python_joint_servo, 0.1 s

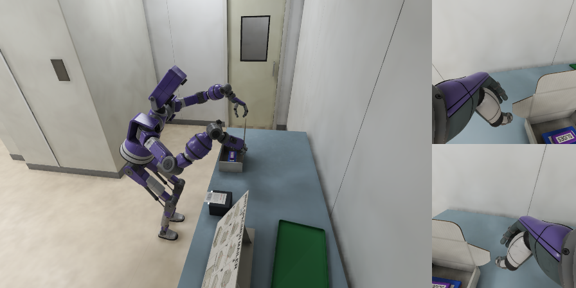R joints 96 41 -31 89 64 -84 45, 636 -204 262, 5 49 -87, 99 -11 0, 30, tips 15 24 124, 21 69 125, 4 70 125, -12 70 122. L joints 109 58 -55 97 76 -72 55, 608 225 264, 8 -47 -88, -99 -16 0, 30, tips 15 -24 124, 21 -69 125, 4 -70 125, -12 -70 122. Torso joints 382. Base. Camera 738 -1290 995, -18 82 -54, 98 18 -4
right.servo_j([1.673, 0.723, -0.534, 1.550, 1.122, -1.463, 0.782])
right.gripper.move(0.030)
right.move_thumb(0.015, 0.024, 0.124)
right.move_index(0.021, 0.069, 0.125)
right.move_middle(0.004, 0.070, 0.125)
right.move_ring(-0.012, 0.070, 0.122)
left.servo_j([1.902, 1.004, -0.967, 1.687, 1.331, -1.249, 0.956])
left.gripper.move(0.030)
left.move_thumb(0.015, -0.024, 0.124)
left.move_index(0.021, -0.069, 0.125)
left.move_middle(0.004, -0.070, 0.125)
left.move_ring(-0.012, -0.070, 0.122)
torso.move(0.382)
base.move(0.000, 0.000, 0.000)

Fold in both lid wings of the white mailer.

right.servo_j([1.670, 0.727, -0.532, 1.555, 1.122, -1.462, 0.783])
right.move_middle(0.004, 0.069, 0.125)
right.move_ring(-0.012, 0.071, 0.122)
left.servo_j([1.886, 1.000, -0.952, 1.615, 1.359, -1.215, 0.898])
left.move_thumb(0.014, -0.025, 0.124)
left.move_index(0.021, -0.068, 0.125)
left.move_middle(0.003, -0.069, 0.125)
